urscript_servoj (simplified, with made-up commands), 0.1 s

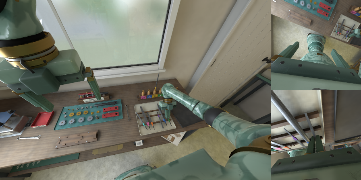R joints 37 38 -39 71 111 -137 76, 384 -351 725, -50 6 -86, -12 -99 0, 5. L joints 145 29 -105 120 158 -95 111, 339 86 1156, 1 -1 -100, 0 -100 1, 110. Torso joints 314. Base. Camera 152 -25 1350, 65 -21 -73, -30 -95 0
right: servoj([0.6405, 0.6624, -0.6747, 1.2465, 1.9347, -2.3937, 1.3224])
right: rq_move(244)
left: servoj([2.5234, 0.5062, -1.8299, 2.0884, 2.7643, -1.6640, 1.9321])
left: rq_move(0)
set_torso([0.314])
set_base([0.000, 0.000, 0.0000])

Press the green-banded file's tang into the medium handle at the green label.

right: servoj([0.6372, 0.7109, -0.6619, 1.3537, 1.9390, -2.3765, 1.3578])
right: rq_move(254)
set_base([0.000, 0.000, -0.0001])
